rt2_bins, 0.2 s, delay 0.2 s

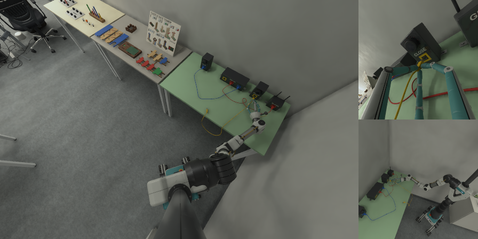R 474 -845 51, 91 -40 -12, -23 -23 -95, 9, tips 0 -7 198, 13 8 200, -6 8 199. Base. Camera 44 -27 1099, 38 -11 -92, -28 -96 -1

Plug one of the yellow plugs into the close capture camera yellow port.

0 130 125 127 128 129 128 255 128 128 128 128 128 128 128 128 128 128 128 128
